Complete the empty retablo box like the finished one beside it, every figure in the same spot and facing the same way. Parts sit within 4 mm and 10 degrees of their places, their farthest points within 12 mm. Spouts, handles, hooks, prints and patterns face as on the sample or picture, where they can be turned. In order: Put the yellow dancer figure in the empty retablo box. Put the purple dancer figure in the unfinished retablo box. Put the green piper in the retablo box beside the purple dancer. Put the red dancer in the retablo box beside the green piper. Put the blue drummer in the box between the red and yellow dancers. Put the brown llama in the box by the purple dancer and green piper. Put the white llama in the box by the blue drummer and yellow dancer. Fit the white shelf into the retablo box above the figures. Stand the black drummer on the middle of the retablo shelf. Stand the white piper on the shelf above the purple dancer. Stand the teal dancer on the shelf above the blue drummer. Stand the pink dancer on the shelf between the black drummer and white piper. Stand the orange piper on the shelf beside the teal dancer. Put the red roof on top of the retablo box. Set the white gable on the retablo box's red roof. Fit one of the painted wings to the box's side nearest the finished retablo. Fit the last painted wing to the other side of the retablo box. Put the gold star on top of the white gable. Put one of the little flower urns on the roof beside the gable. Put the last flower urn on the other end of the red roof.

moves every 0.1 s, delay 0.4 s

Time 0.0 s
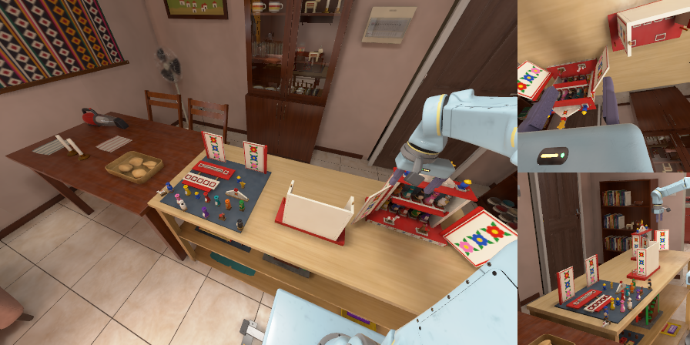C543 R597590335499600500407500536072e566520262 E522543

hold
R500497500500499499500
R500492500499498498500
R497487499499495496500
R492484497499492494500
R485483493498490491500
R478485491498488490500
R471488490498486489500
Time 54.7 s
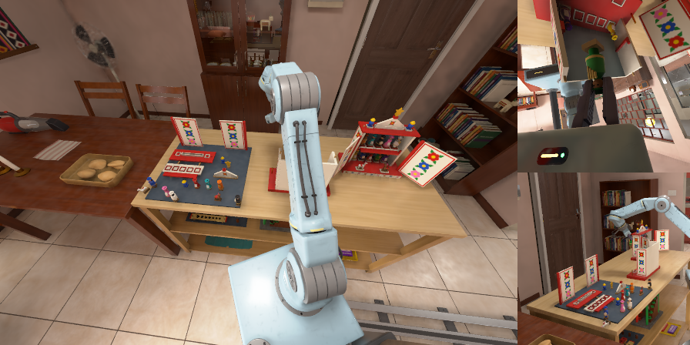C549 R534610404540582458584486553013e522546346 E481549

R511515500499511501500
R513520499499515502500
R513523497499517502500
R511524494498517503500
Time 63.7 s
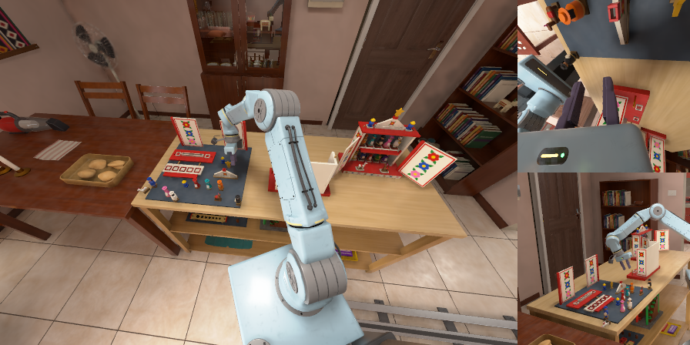C549 R472645391504592461505538592029e513558354 E481549

R483503495502483505500
R482503495502483505500
R482503495502483505500e495504500
R483503496503483505500e495504501
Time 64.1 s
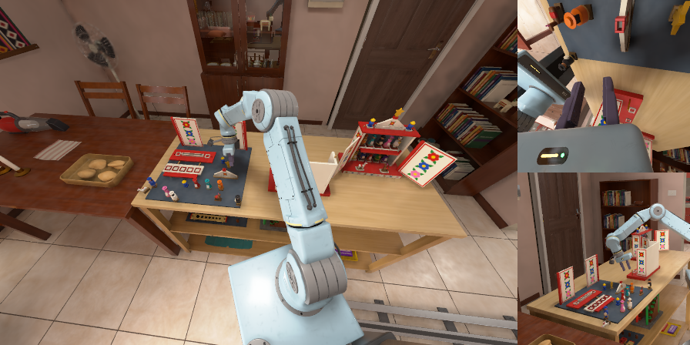C549 R469645390505593464493536593029e511558353 E481549

R483503495502483505500e494503500
R482502494502482504500e492503500
R482503495502483504500
R483503495502483505500
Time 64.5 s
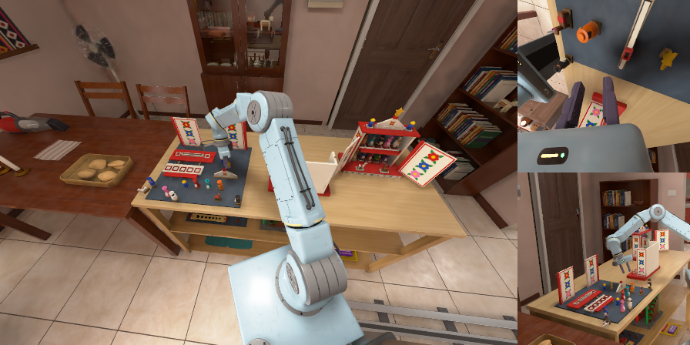C549 R461647388507595468466532588029e508559353 E481549

R484503495502483504500
R485503495502484504500
R487502496502487503500
R491501498501490502500
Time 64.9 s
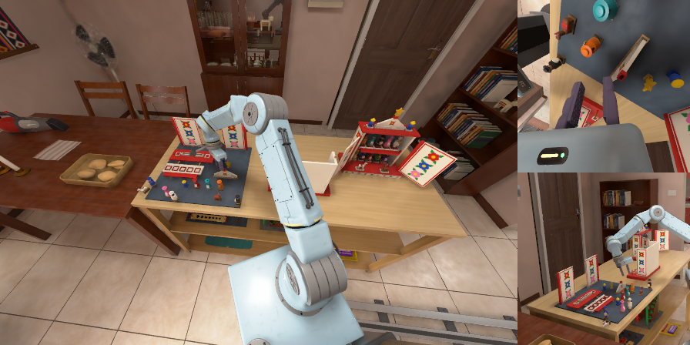C549 R453648386508596473442526577029e505560353 E481549

R491501497501491502500
R490502497501491502500
R488502496501489503500
R485503495502486504500
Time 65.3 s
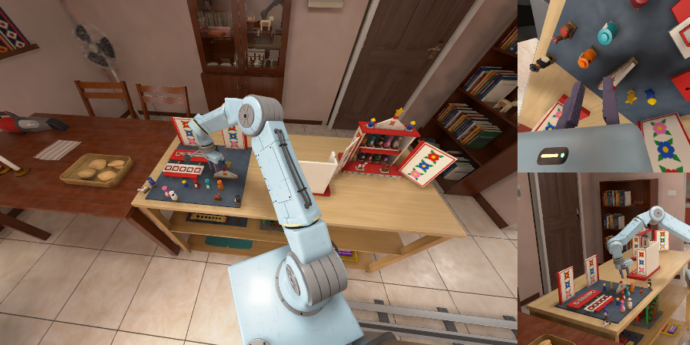C549 R447649384508597478424520562029e502561353 E481549

R484504494502484504500
R483504493502483503500
R482504494502482503500
R482504493502482504500
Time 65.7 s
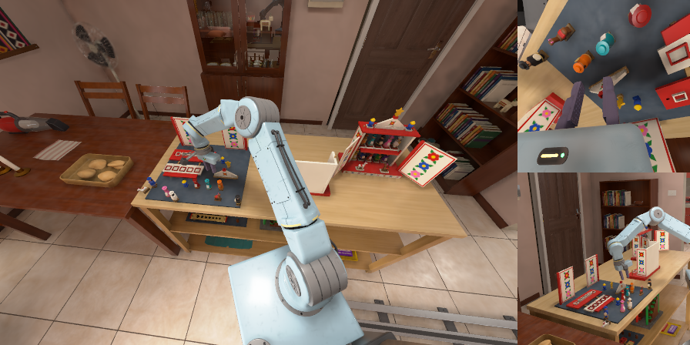C549 R442650382507598480415516549029e500563352 E481549

R483506493502483504500e494507501
R482506492502483504500e493507501
R482506492502483503500e492506500
R482506491502483503500
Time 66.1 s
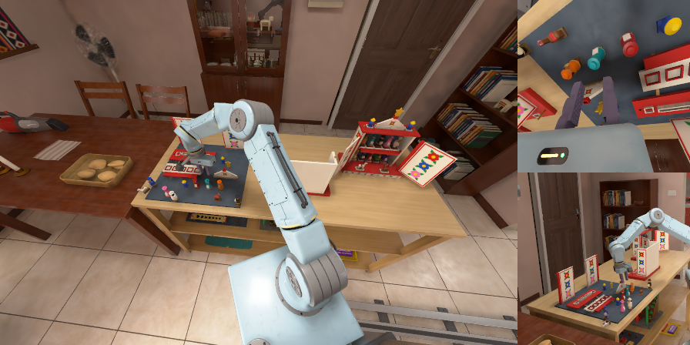C549 R435651379506599485404510526029e496564352 E481549

R485507492502485503500
R488506493501488503500
R491504495501491502500
R495502497501495501500
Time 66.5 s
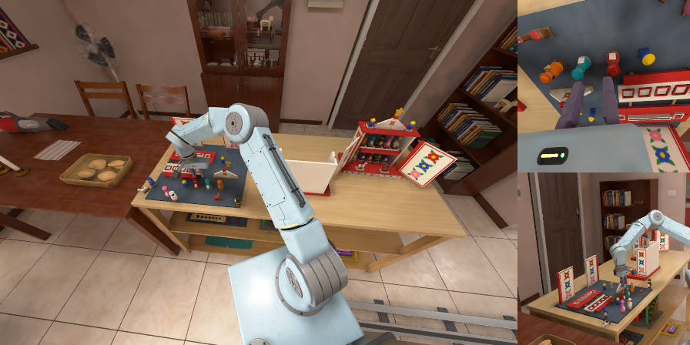C549 R427654376504599489400504500029e492567352 E481549

R498501499
R499500500
R500500500500500500500
R500500500
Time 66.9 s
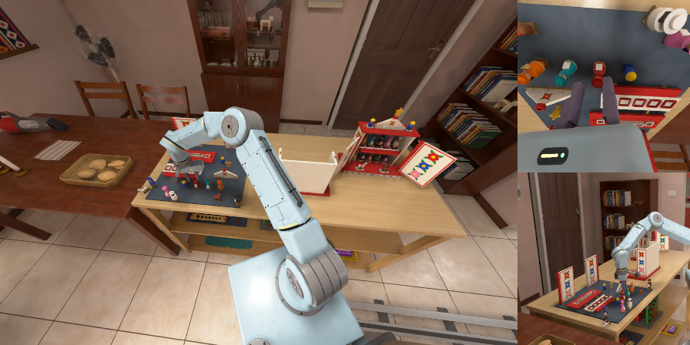C549 R421657373502600492402500480029e489569351 E481549

hold
hold
hold
R500500500501500500500
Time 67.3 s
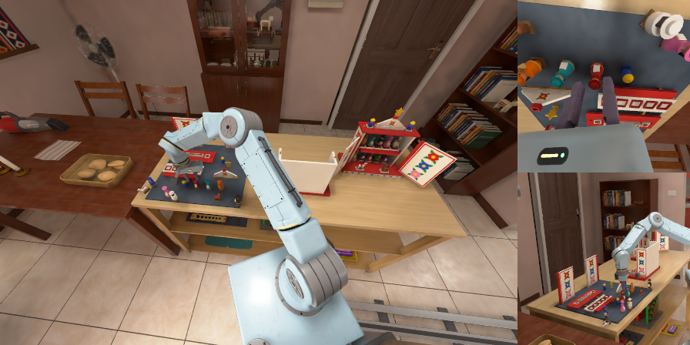C549 R421657372502600492402500479029e489569351 E481549

R500500501504500501500
R501500502507499502500
R502500503509499502500
R502501504513500502500
R501501505515500503500
R501501504515499503500
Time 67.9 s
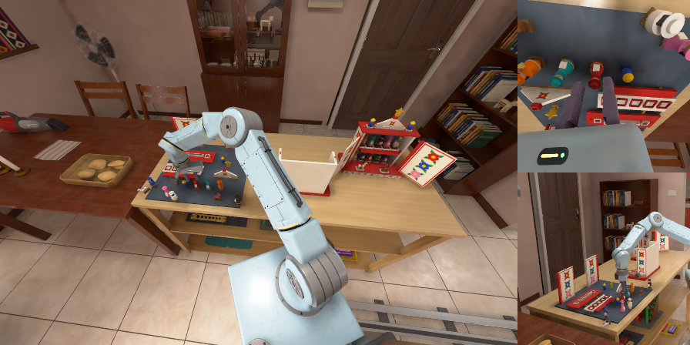C549 R421657373501600495402500479029e489569351 E481549

R502501505514499503500
R501502503512500503500
R501505503509500502500
R500508503505499501500
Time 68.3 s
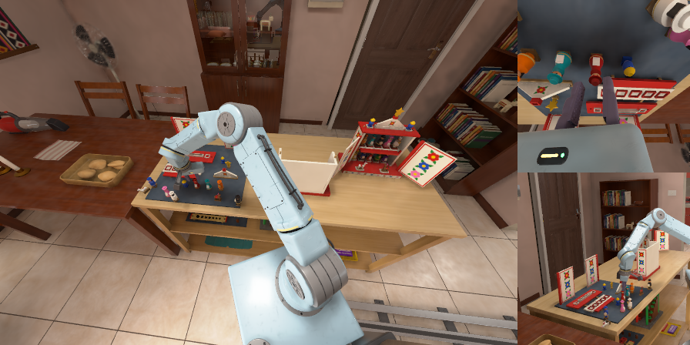C549 R422657374497599513402500478029e489563346 E481549

R500511502e497506503
R502511502e499507505
R502508502e499505503
R502504502e499502501
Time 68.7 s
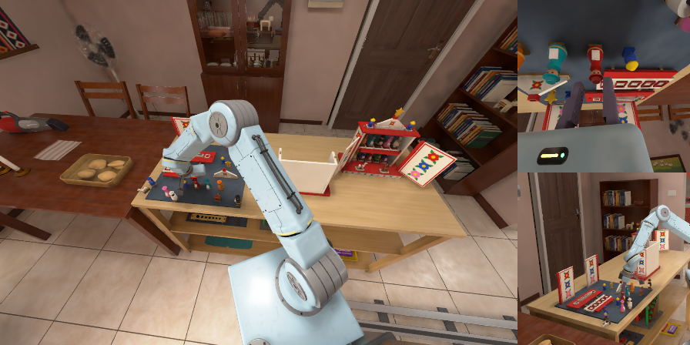C549 R422659376493595531403500477029e486558340 E481549

Re500501500
R500500500
R500500500500500500471
R500500500
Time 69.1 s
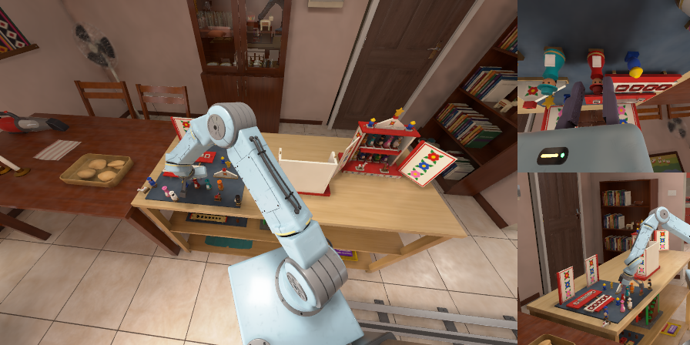C549 R423663377492594532403500477029e485560341 E481549

hold
hold
hold
hold
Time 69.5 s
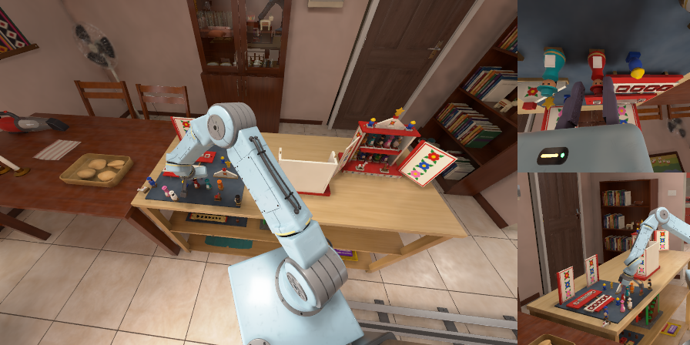C549 R423663377492594532403500477028e485560341 E481549

hold
R500497500
R500494500
R500490500
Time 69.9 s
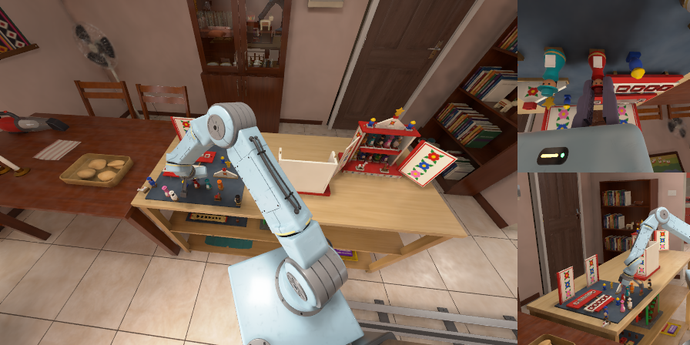C549 R423663377492594532403500477013e485560341 E481549

R500487500
R500488500
R500492500
R500496500
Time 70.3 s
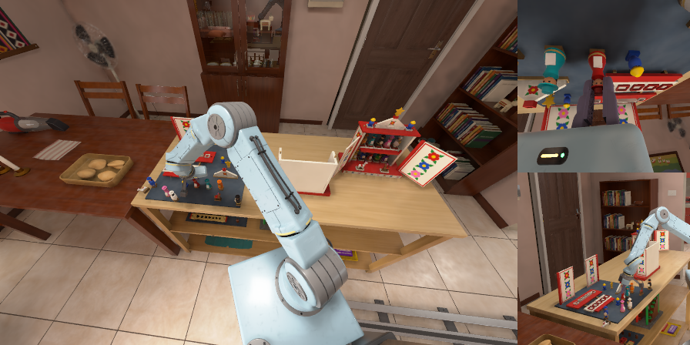C549 R423662377492594532403500476013e485559341 E481549

hold
hold
hold
R501497501500502500500
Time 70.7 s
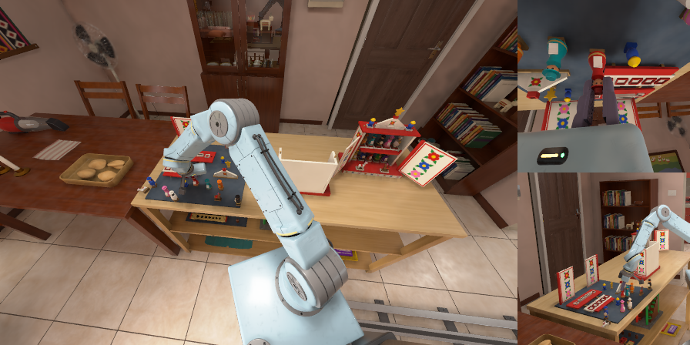C549 R423657377492594532403500477013e487557340 E481549

R503494502500505501500
R506489504499508501500
R510485505498511501500
R512481507498514501500
R514478508498516501500
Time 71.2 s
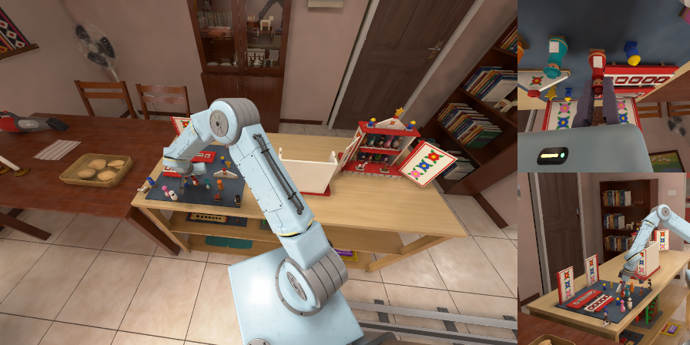C549 R423656377492594532403500478013e487556340 E481549

R515478509498518501500e512490499
R516480508498518501500
R515483508498518501500
R515485508498518501500
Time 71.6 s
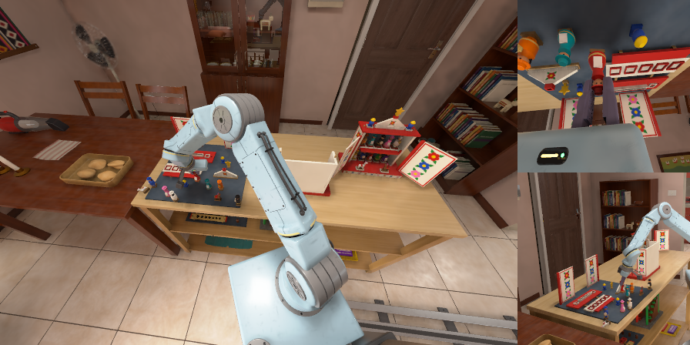C549 R427650379496595531400498494013e490553339 E481549

R515486508498518501500
R516487507498517501500
R515490507498517501500
R514492507498516501500
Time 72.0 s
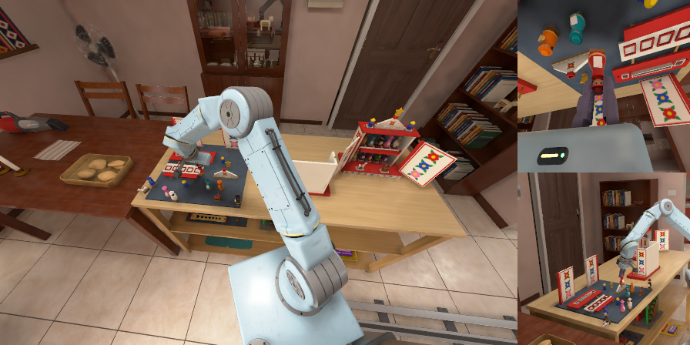C549 R433641383503596528402496522013e494549338 E481549

R511494505499513501500
R509496504499511501500
R508497503499509500500
R509498504499509500500
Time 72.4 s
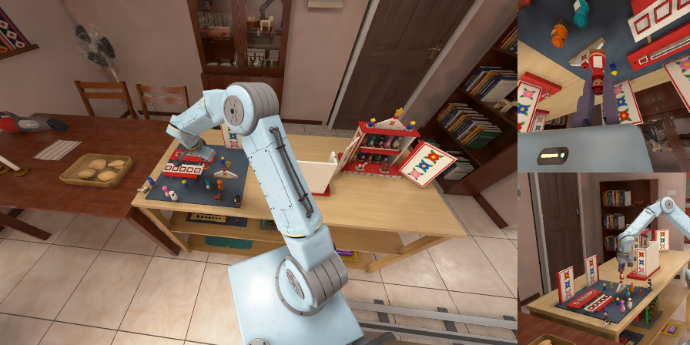C549 R440636387508597524412496547013e497547337 E481549

R512497505499512501500
R516497506499515501500
R519497507499517500500e508499504
R521498508499518500500
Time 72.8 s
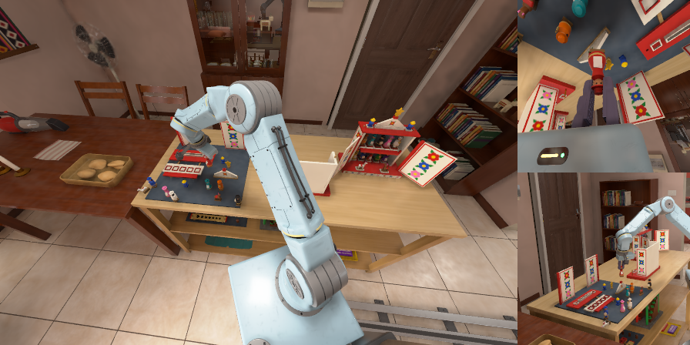C549 R445634389511597520422496562013e498546337 E481549

R524499509498518501500
R526499509498518501500
R527499510499517500500
R528501511499517500500
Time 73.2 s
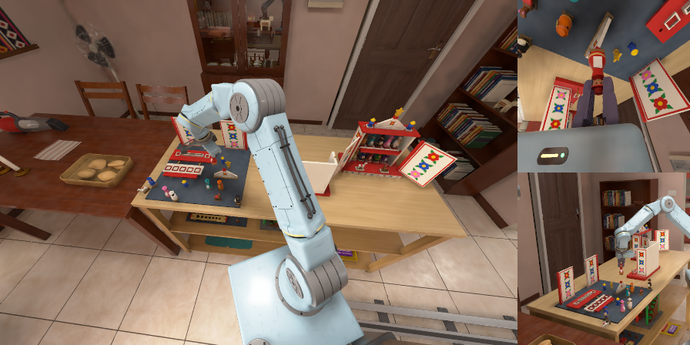C549 R451632391515598516437497577013e501546338 E481549

R525501509499514500500
R521501507499510500500
R516501505500508500500
R513501505500506500500
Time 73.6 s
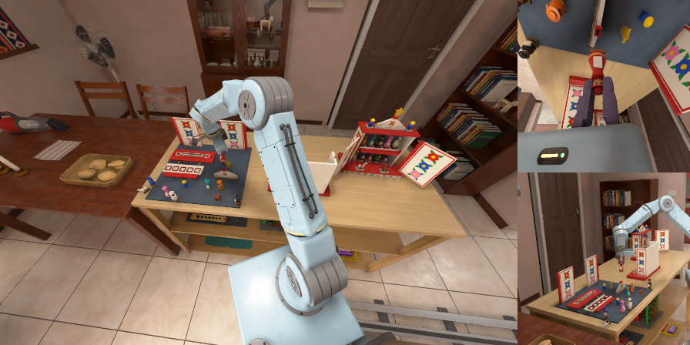C549 R462632395517598509460498592013e505545339 E481549

R516502506500508500500
R522502507499511500500
R529503508499514500500
R535503509499516499500e516502506
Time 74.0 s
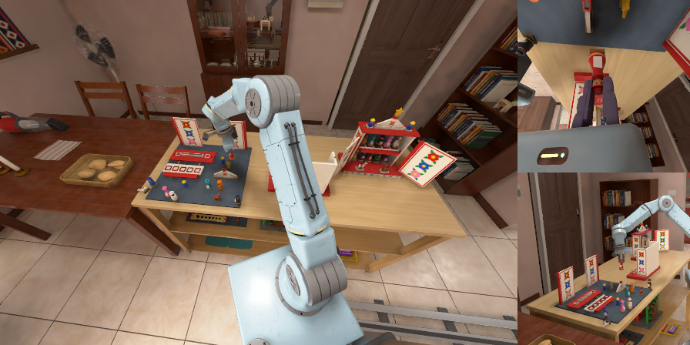C549 R471633399518598505477499597013e509545341 E481549

R537503509499517499500
R536502509499518499500
R535501507499518499500
R533502505499517499500
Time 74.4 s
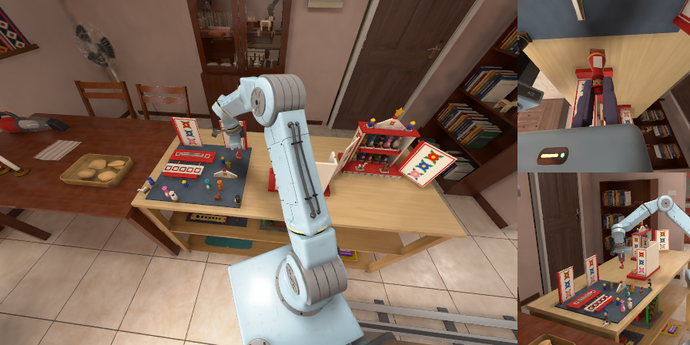C549 R481634402519598501493500600013e512545342 E481549

R529502504499514499500
R522501503499511500500
R516500502499509500500
R512500501500507499500
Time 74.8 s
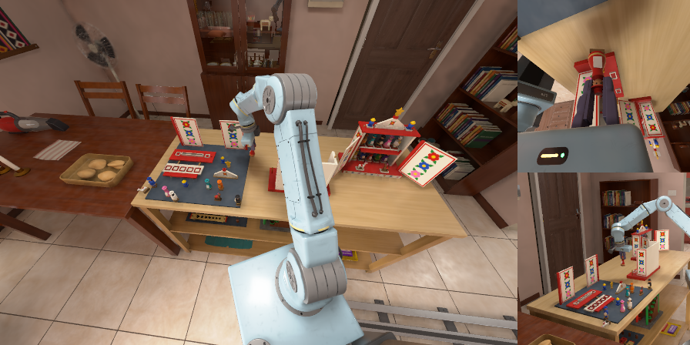C549 R497634406520598494520502598013e519545344 E481549

R515501501500508499500
R522502502499510499500
R529503502499514499500e515502505
R533505501499517499500
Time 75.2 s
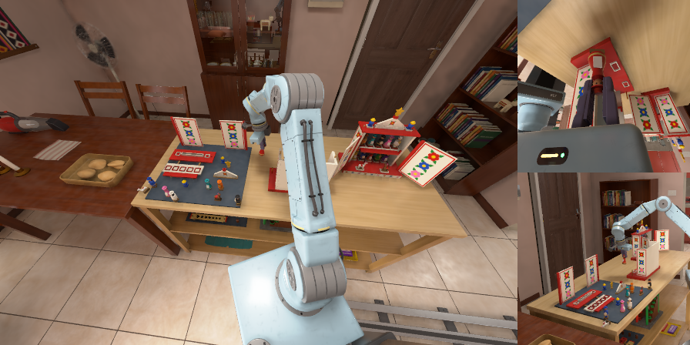C549 R507635407519598489538503593013e522546346 E481549

R537507500499517499500
R537508500499516499500
R533508499499515499500
R528508498499512499500
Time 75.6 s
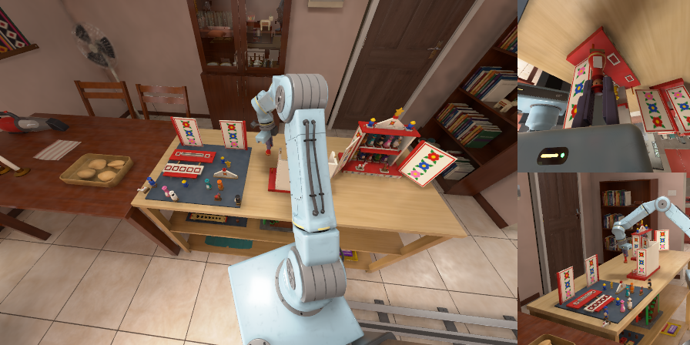C549 R516636408519597485552503585013e526547347 E481549

R521508498499508499500
R516507498499506499500
R516508495499507499500
R519510491499509499500
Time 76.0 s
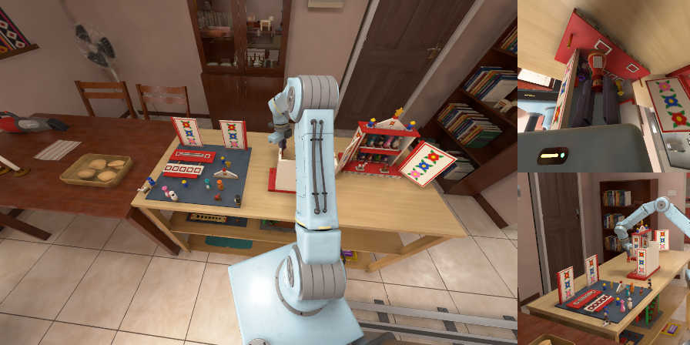C549 R532639408516597479572503570013e533548349 E481549

R521513482499512499500
R521515473499515498500
R517516464498517498500e510492491
R513516459498517498500e509490490
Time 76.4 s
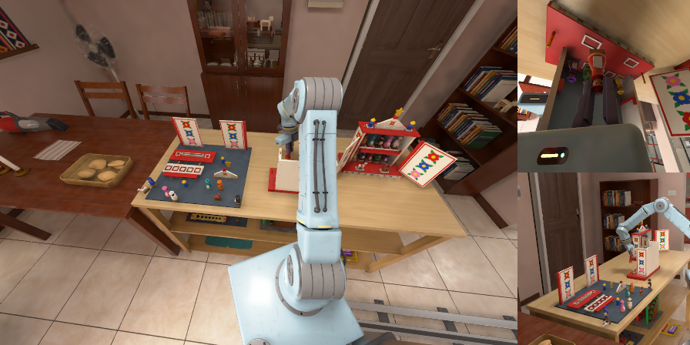C549 R540643407515596476580503560013e536550351 E481549

R508513461498515498500e504490490
R503509466498512499500e502491491
R501507476499508499500
R501504485500505499500
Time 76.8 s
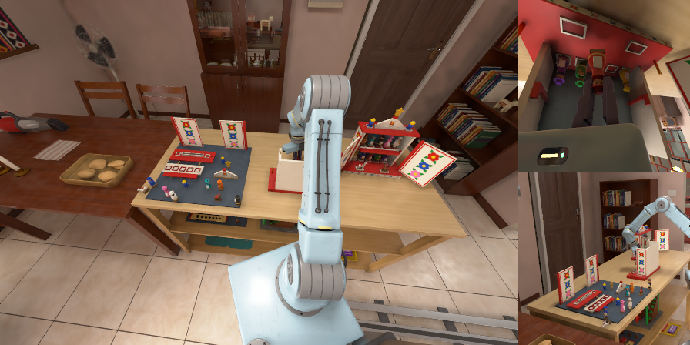C549 R549649396511595471591502541013e540548349 E481549

R500502493
R500500498499501500500
hold
R500500500
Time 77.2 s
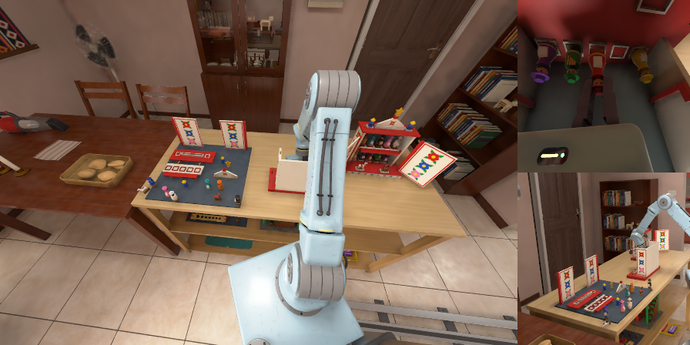C549 R552654381508594467597500524013e541544345 E481549

hold
hold
hold
R500502500
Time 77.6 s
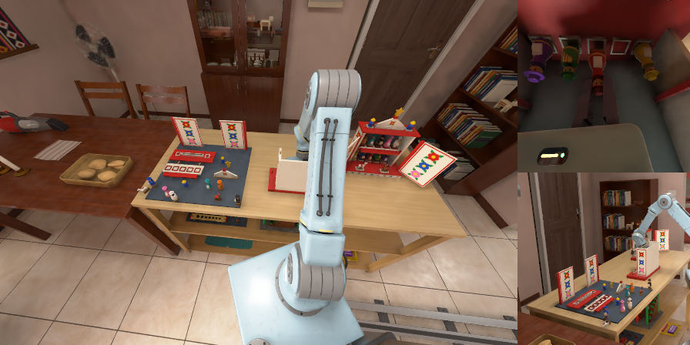C549 R552654379507594466598500521013e541544344 E481549

R500505501501501501500
R500508501
R500509500
R500509500
R500508500
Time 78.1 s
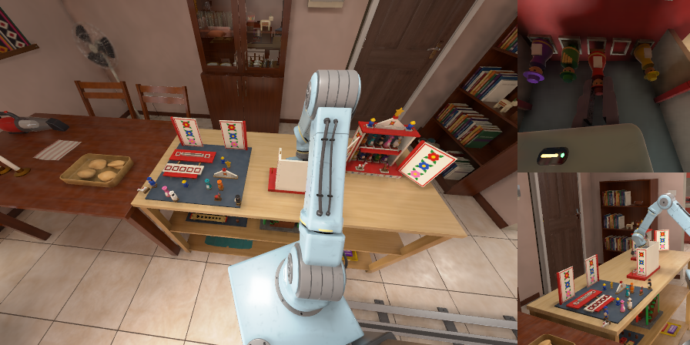C549 R552655379507594467598500521013e541544345 E481549

R500505500
hold
hold
R500501500500500500510
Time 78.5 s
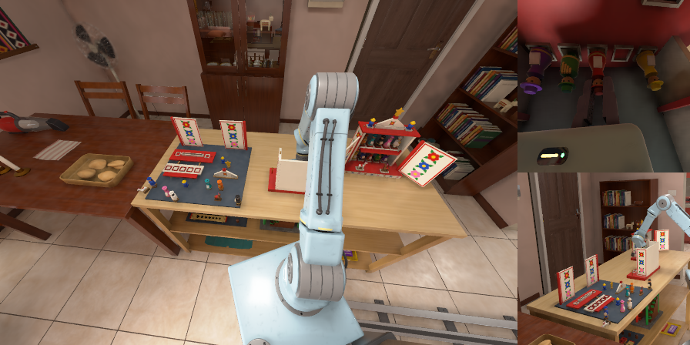C549 R552659379506594467598501520013e542546347 E481549

R500501500500500500507
hold
hold
R500499500
R500495501
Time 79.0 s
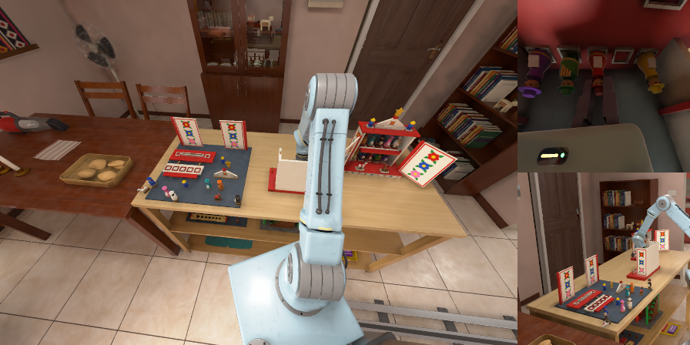C549 R552660379506594467598500521014e542546347 E481549

R501490502
R501485503
R500484503
R499487502
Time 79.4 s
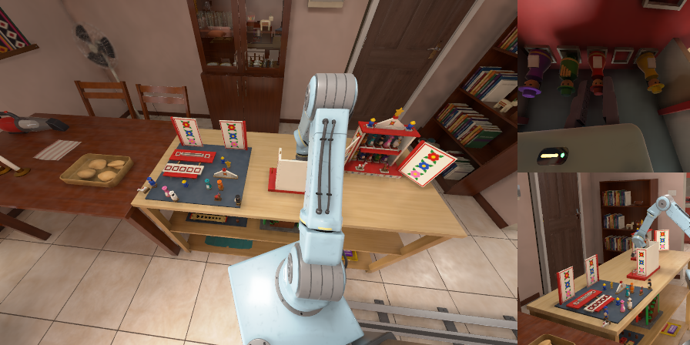C549 R552659379506594467598501521020e542546347 E481549

R500493501
hold
hold
R500500500
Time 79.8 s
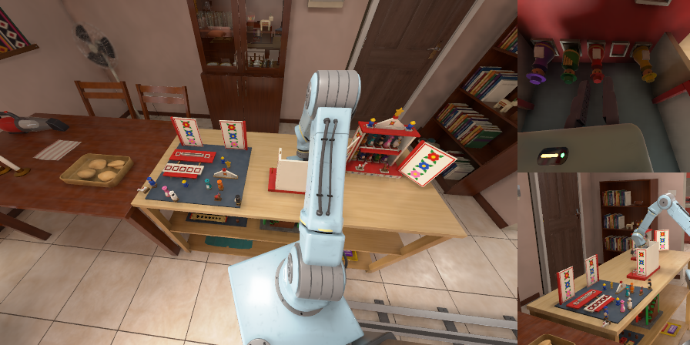C549 R552654381506594467598501521020e541544345 E481549

hold
R499499503
R499497508500498500500
R498495516500494501500
R496492526501490501500e502507507
R494490535501487502500
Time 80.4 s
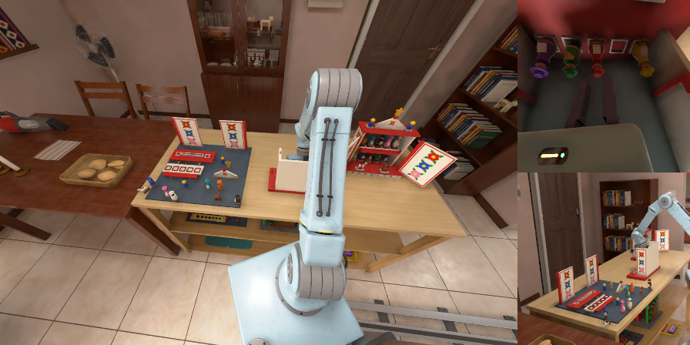C549 R552652381506594467598501521020e541543344 E481549

R492488542501484502500
R488487543502482503500
R485488537502482503500
R481489530502481502500
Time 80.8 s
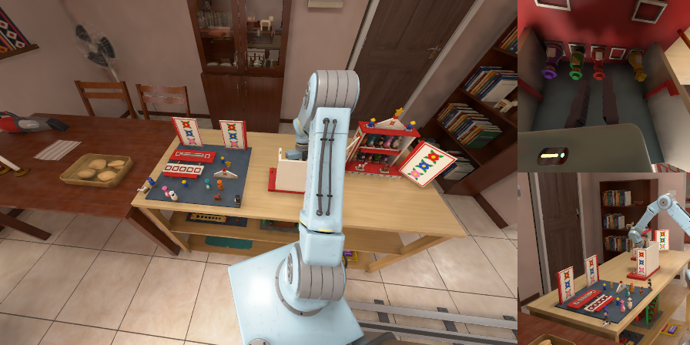C549 R551649388508595468596501529020e541545345 E481549

R475492522502481502500
R470494513501482502500
R467496505501482502500e490498498
R462498497502482503500
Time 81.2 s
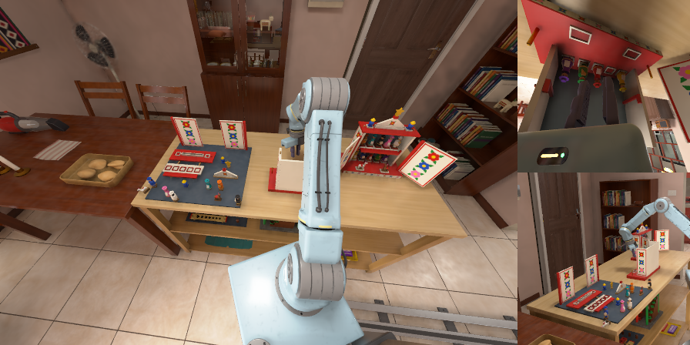C549 R546644406511596473585505552020e539550351 E481549

R458499490502482503500
R454500486501482502500
R453501485501481502500
R454501485501482502509
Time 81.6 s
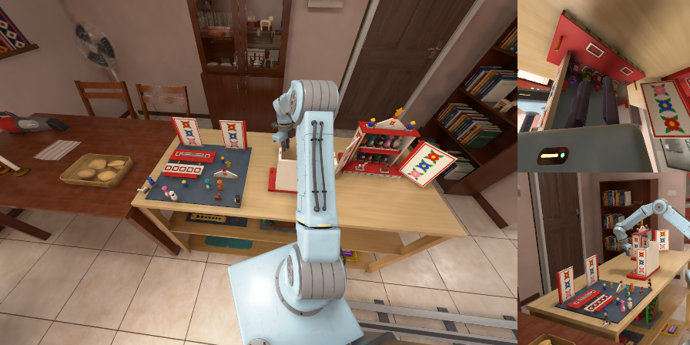C549 R533641412515597479566506575020e534552352 E481549

R453501485501482502500e483496493
R452502486501481502500e484498495
R454503486501481501500e482499496
R453503486501482501500
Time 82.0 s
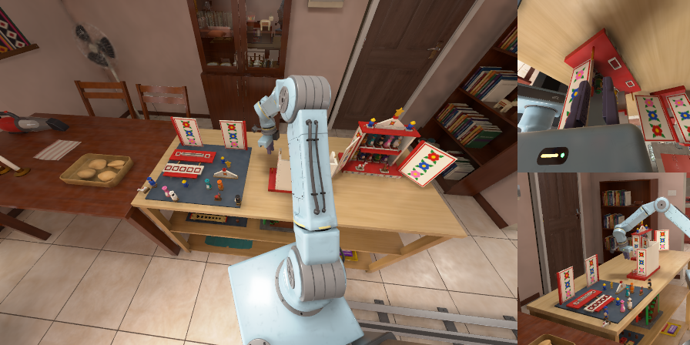C549 R513641406517598485543506590020e526548348 E481549

R453503487500482502500
R454503488500482502500
R455503488501482501500
R455503487501482501500
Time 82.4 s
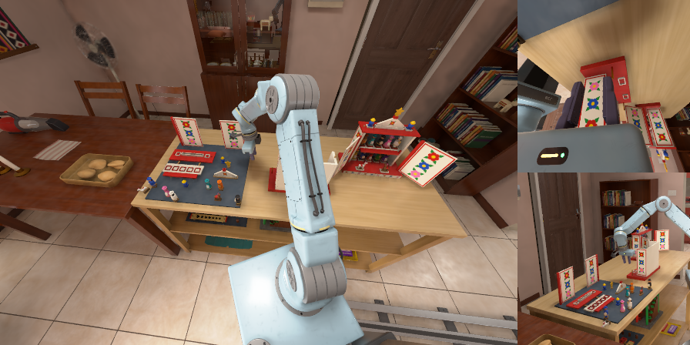C549 R493642400518598492515505599029e518546345 E481549

R457503487501482501500
R459503488501481501500e483507499
R459503487501481501500
R461503487501482501500
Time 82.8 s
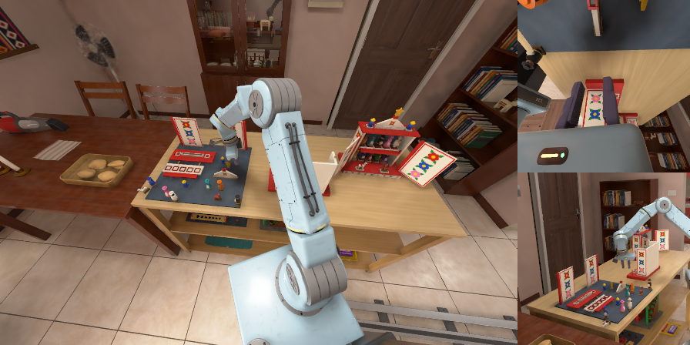C549 R472643394517599498487505599029e509548344 E481549

R462503486501482501500
R466503488501484501500
R473502490501487500500
R481501493501490500500
